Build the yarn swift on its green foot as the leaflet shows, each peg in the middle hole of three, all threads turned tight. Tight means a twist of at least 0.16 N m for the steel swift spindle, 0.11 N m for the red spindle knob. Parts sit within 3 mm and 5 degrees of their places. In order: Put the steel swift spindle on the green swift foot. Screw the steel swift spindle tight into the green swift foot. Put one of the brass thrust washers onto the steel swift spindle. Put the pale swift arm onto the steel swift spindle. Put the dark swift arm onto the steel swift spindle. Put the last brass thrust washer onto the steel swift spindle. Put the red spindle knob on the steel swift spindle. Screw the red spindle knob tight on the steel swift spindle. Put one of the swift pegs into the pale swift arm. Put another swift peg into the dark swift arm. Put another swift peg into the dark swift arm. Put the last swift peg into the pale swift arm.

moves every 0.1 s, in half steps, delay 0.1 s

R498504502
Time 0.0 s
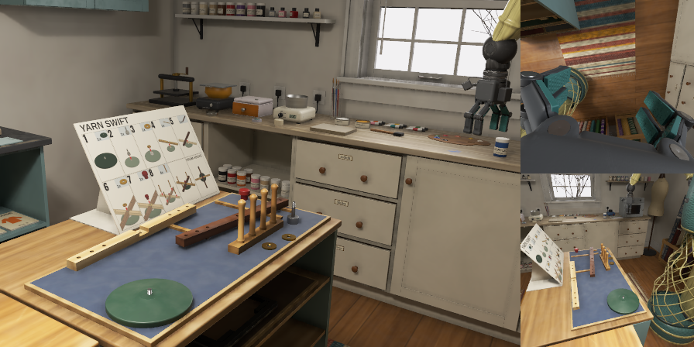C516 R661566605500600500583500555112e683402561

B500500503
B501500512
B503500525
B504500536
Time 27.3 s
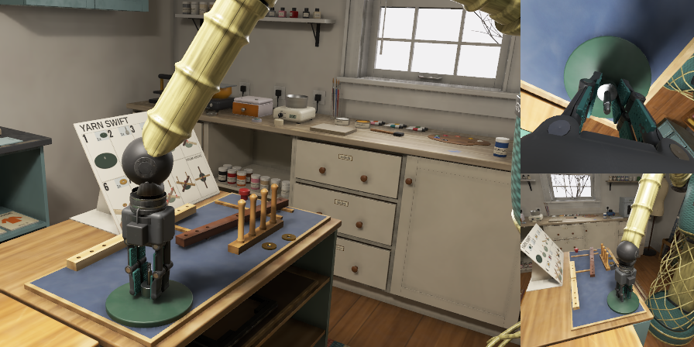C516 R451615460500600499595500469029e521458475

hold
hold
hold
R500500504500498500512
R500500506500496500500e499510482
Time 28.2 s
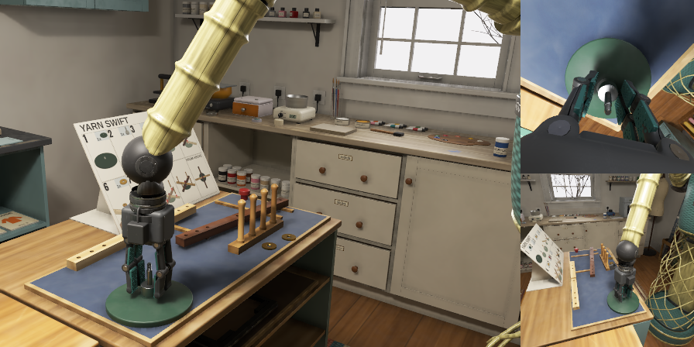C516 R451615460500600499598500478041e520458478

R500502502500400500500
R502504502500396500500e494518530
R500502504500398502500
R500502504500398500500
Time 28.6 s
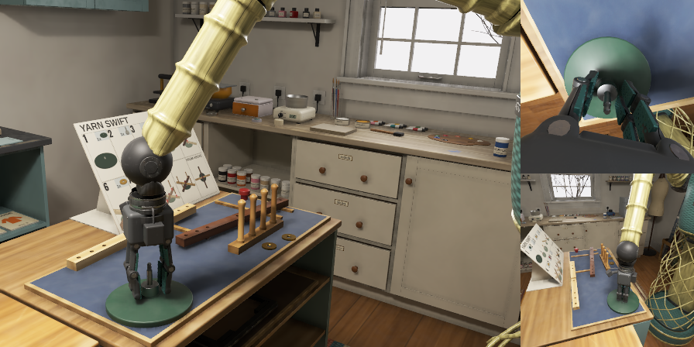C516 R451615460500600499590500543041e519460489

R500502502500398500500e494524528
R502504502500398500500
R502502502500398500500
R500502502500398500500e495530524
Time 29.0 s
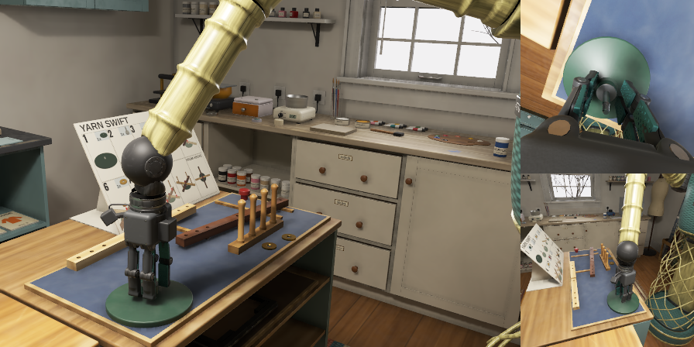C516 R451615460500600499533501595041e519463501

R500502502500404500500
R500502502500412500500
R502504502500410500500
R502504502500404500500
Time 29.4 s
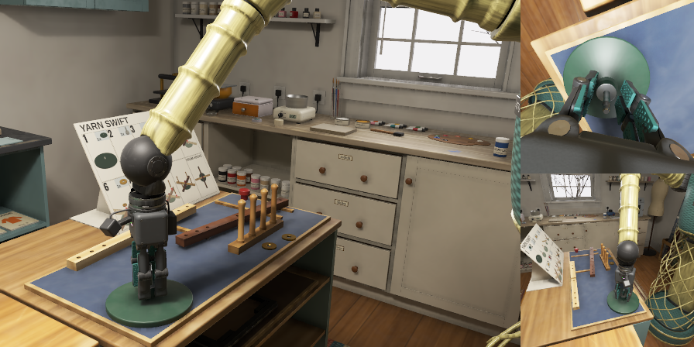C516 R451615460500600500452500588041e519468511

R500502502500400502500
R500502502500398502500
R502504502500396500500e495536510
R500502502500396500500
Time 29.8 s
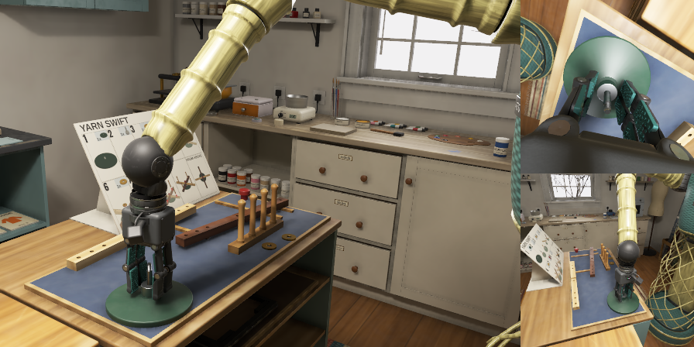C516 R451615460500600500404500529041e520473519

R500502502500398500500
R500502502500398500500e496534504
R502504502500398500500
R502504504500398500500e496532500
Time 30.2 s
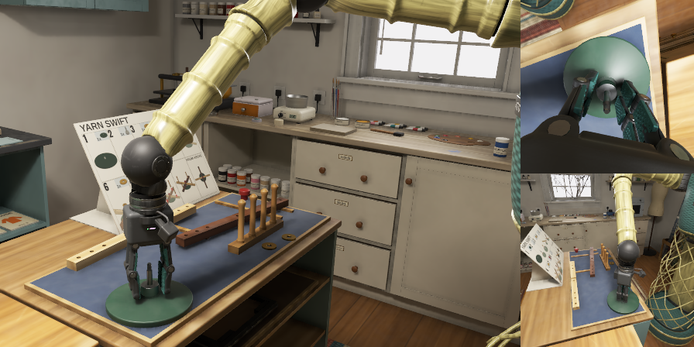C516 R451615460500600500412500452041e521479526

R500502502500396502500
R500504502500398502480e494528492
R500502500500426500500
R500502502500468500500
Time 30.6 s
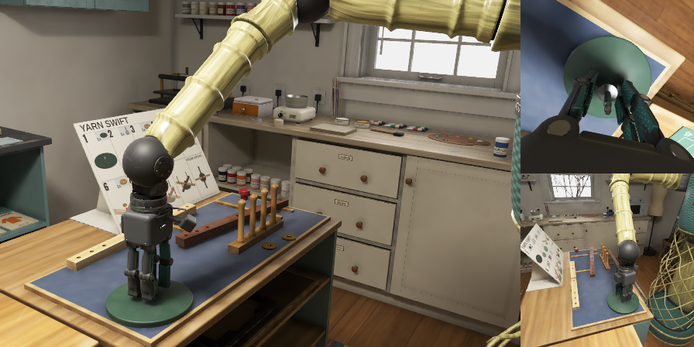C516 R451615460499600500470499405037e522484532

hold
R500502504500504500500
R500502504500532500500
R500502504500572500500e490492463
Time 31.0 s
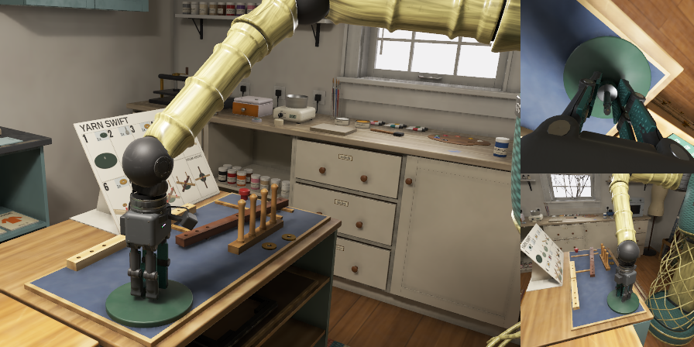C516 R451615460499600500476499403029e522485532

R500502504500596500500
R500502504498602500500
R500502504498602500500e487478445
R500502504500602500500e489480447
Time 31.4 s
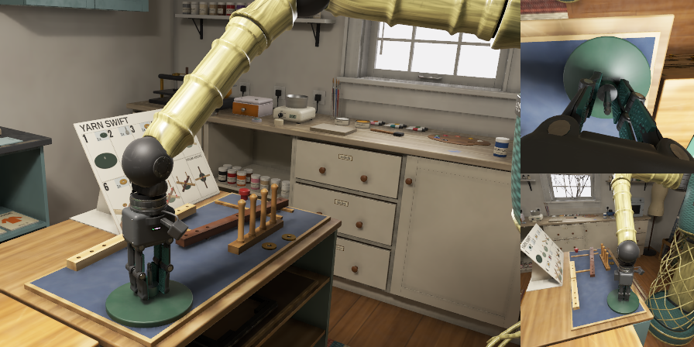C516 R451615460500600499417499445029e521481528

R500502504500604500500
R500502504500604500500e489480441
R500502504500602500500
R500502504500602500500
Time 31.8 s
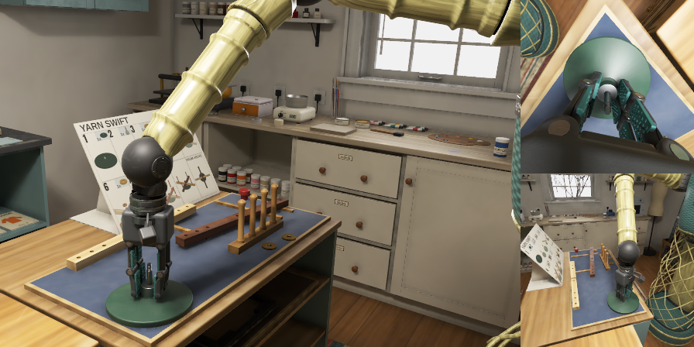C516 R451615460500600500402500521029e520476522

R500502504500602500500e490478431
R500502504500602500500
R500502504500602500500
R500500504498604500500e494482432
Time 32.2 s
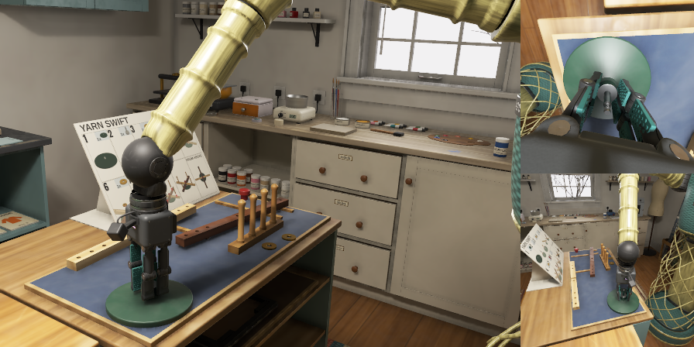C516 R451615460500600500446500584029e519470513

R500500504498602500500
R500500504500602498500
R500500504500602498500
R500500504500602500500e500486424
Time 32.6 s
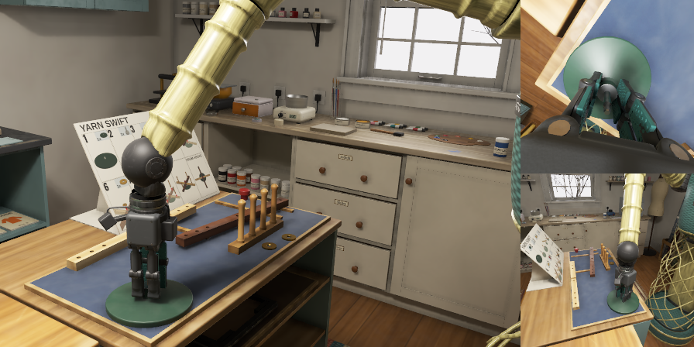C516 R451615460500600499521501598029e519465503

R500500504500602500500
R500500504500602500500
R500500504500602500500
R500500504500602500500
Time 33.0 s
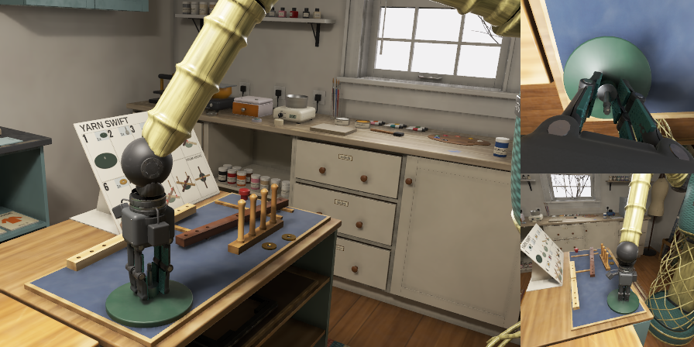C516 R451615460500600499584500554029e519461492

R500500504500602500500e504500420
R500500504500602500500
R500500506500574500500
R498500504500532500500
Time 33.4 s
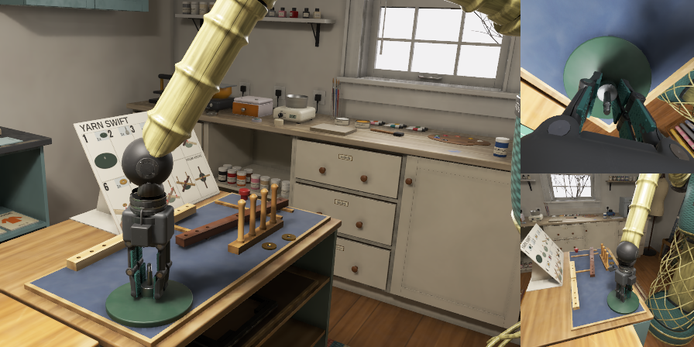C516 R451615460500600499598500481029e520459480

hold
R498500504500500500490
R502502502500500500500
hold
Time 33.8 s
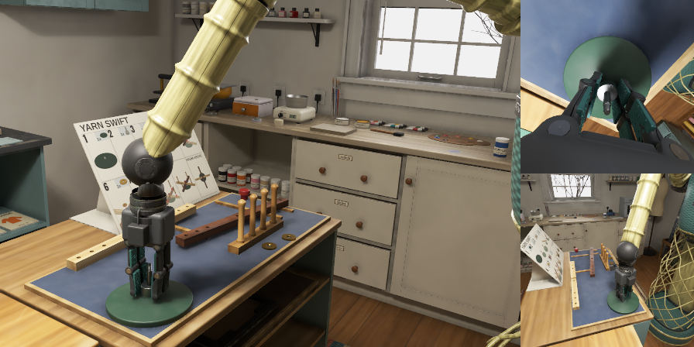C516 R451615460500600499596500473029e520459478

hold
hold
hold
R500500504500498500512
Re501506482
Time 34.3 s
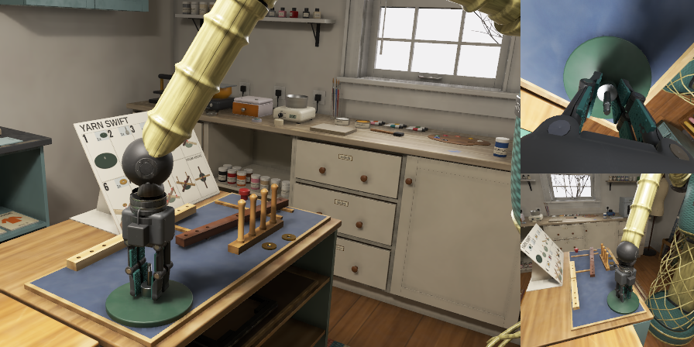C516 R451615460500600499596500473029e520459478

R500500504500496500500
R500502504500490500500e499510490
R500502502500454500500e496512506
R500502502500416500500
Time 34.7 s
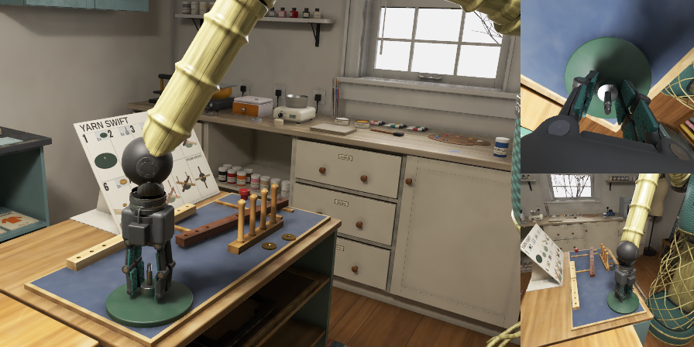C516 R451615460500600499598500482041e520459480

R500504502500400500500
R502504504500398500500e494520530
R502502504500396500500
R500502502500396500500
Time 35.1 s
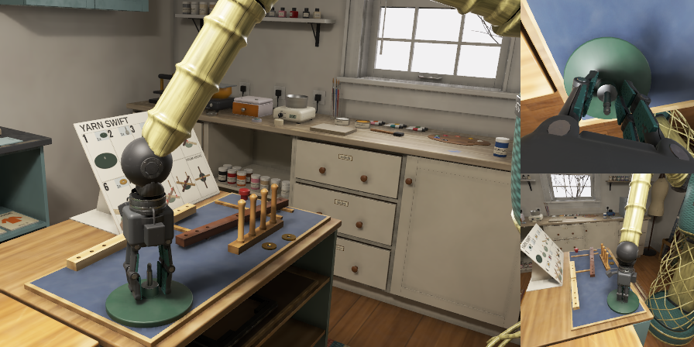C516 R451615460500600499584500555041e519461491

R500502502500398500500e494526528
R500502502500398500500
R500502502500398500500
R502504502500400500500
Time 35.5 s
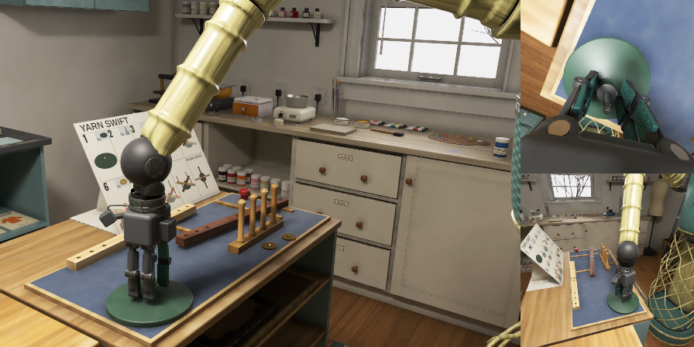C516 R451615460500600500519500598041e519465503

R502502502500406502500
R502502502500410500500
R500502502500408500500
R500504502500404500500
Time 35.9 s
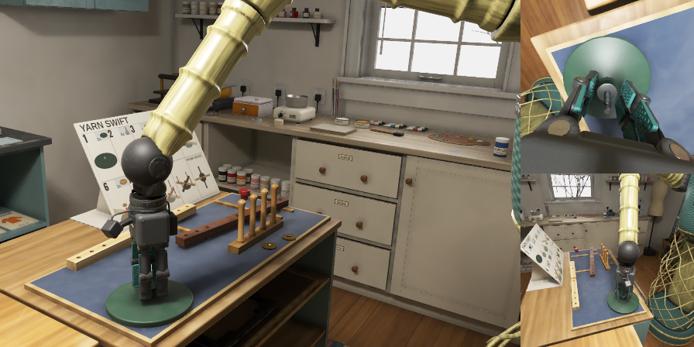C516 R451615460500600500448500586041e519469512

R500504502500400500500
R502504502500398500500e497534514
R500502504500396500500
R500502504500396500500e498532508
